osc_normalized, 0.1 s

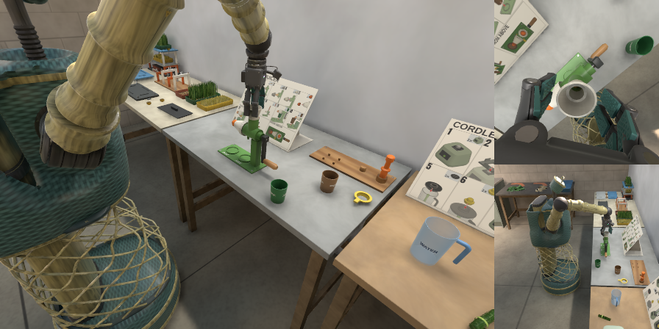R 630 -216 248, 0 0 -100, -78 -62 0, 76. Base. Camera 116 -908 586, 48 67 -56, 83 -56 3

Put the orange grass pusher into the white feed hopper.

[0.001, -0.003, 0.023, 0.000, 0.000, 0.000, -0.35, 0.000, 0.000, 0.000]
